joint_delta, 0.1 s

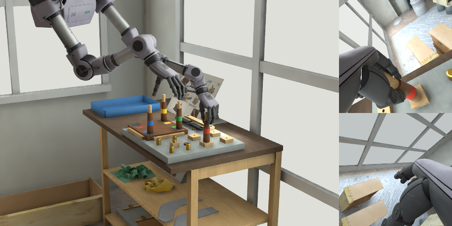R joints 22 -10 96 -10 -81 -1, 586 -210 1235, 0 0 -100, 100 0 0, 96, tips 15 -12 123, 26 105 124, 5 106 125, -16 106 122, -40 102 103. L joints 34 5 39 35 -47 -55, 604 259 998, 0 0 -100, -82 57 0, 23, tips 15 -27 125, 22 -66 126, 5 -64 126, -11 -40 66, -27 -38 59. Torso joints 791. Base. Camera 1322 -2083 1716, -35 90 -27, 93 36 0

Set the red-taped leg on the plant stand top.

L502499495500503498483t502486495i499509496m500507496r500500497l500500498 B500500500
